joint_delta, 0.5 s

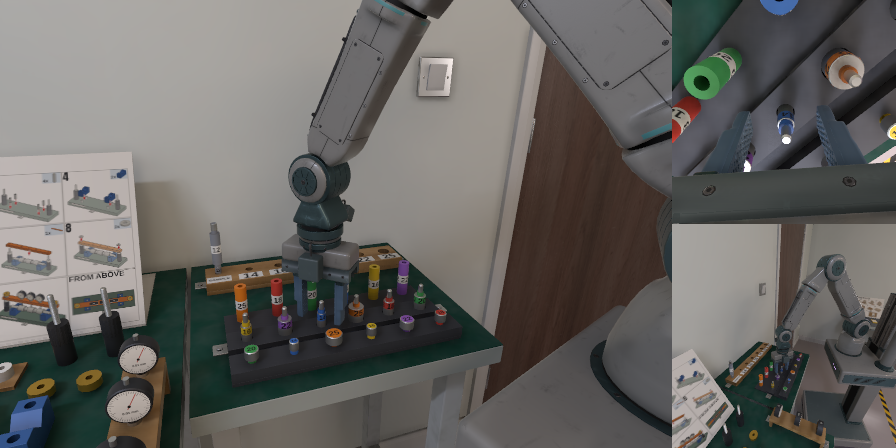R joints -20 36 1 117 -1 28 80, 473 162 32, -1 0 -100, -85 -53 1, 54. Torso joints 518. Base. Camera 12 471 392, 76 -55 -35, -59 -81 1

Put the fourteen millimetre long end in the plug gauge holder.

R500499500503500495500446 B500500500
